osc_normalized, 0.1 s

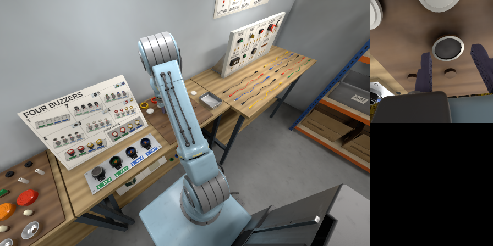R 546 -165 841, -1 0 -100, 0 -100 0, 51. Base. Camera -1 135 1466, 49 -41 -77, -65 -76 0

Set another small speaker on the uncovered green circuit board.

[0.002, -0.003, -0.016, 0.000, 0.000, 0.000, -0.41, 0.000, 0.000, 0.000]
